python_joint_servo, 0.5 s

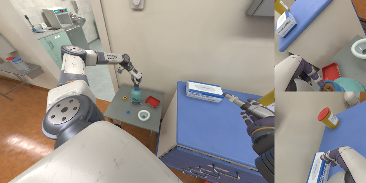R joints 96 43 -93 143 -156 86 11, 499 -47 1275, 64 75 -19, 68 -66 -33, 96, tips 15 -12 123, 21 106 124, 4 106 125, -13 107 122, -28 104 102. L joints 94 76 -119 77 138 -56 -90, 499 478 995, 5 2 -100, -39 92 0, 3, tips 16 -32 124, 16 -57 125, 7 -44 70, -9 -40 62, -22 -40 56. Torso joints 820. Base. Head 46 48. Camera 105 57 1530, 46 49 -74, 72 -69 0
right.servo_j([1.679, 0.745, -1.627, 2.487, -2.728, 1.508, 0.193])
right.gripper.move(0.096)
right.move_thumb(0.015, -0.012, 0.123)
right.move_index(0.021, 0.106, 0.124)
right.move_middle(0.004, 0.106, 0.125)
right.move_ring(-0.013, 0.107, 0.122)
right.move_little(-0.028, 0.104, 0.102)
left.servo_j([1.643, 1.328, -2.073, 1.340, 2.411, -0.970, -1.563])
left.gripper.move(0.003)
left.move_thumb(0.016, -0.032, 0.124)
left.move_index(0.016, -0.057, 0.125)
left.move_middle(0.007, -0.044, 0.070)
left.move_ring(-0.009, -0.040, 0.062)
left.move_little(-0.022, -0.040, 0.056)
torso.move(0.820)
base.move(0.000, 0.000, 0.000)
head.move(0.810, 0.832)

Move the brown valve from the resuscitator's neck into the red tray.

right.servo_j([1.678, 0.745, -1.628, 2.486, -2.728, 1.507, 0.193])
left.servo_j([1.692, 1.352, -2.047, 1.365, 2.359, -1.021, -1.501])
left.gripper.move(0.000)
left.move_thumb(0.015, -0.035, 0.125)
left.move_index(0.016, -0.056, 0.125)
left.move_middle(0.006, -0.044, 0.075)
left.move_ring(-0.010, -0.040, 0.066)
left.move_little(-0.021, -0.039, 0.059)
head.move(0.807, 0.830)
